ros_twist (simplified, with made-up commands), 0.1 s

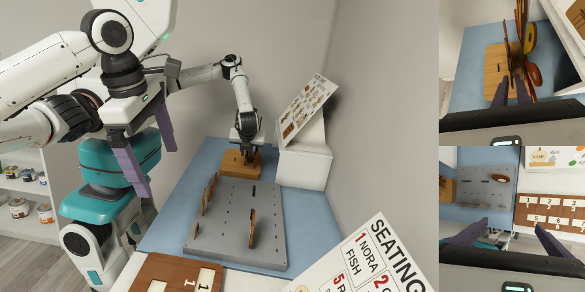R 314 -294 280, 17 25 -95, 3 -97 -25, 128. L 432 287 85, -4 66 -75, 100 6 1, 18. Base. Camera 529 -724 531, -19 90 -39, 97 24 7

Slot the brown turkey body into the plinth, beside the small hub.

right_twist: {linear: {x: 0.000, y: 0.000, z: 0.000}, angular: {x: 0.00, y: 0.00, z: 0.00}}
right_gripper: {position: 0.128}
left_twist: {linear: {x: -0.001, y: -0.019, z: 0.030}, angular: {x: 0.00, y: 0.00, z: 0.00}}
left_gripper: {position: 0.018}
cmd_vel: {linear: {x: 0.000, y: 0.000}, angular: {z: 0.00}}
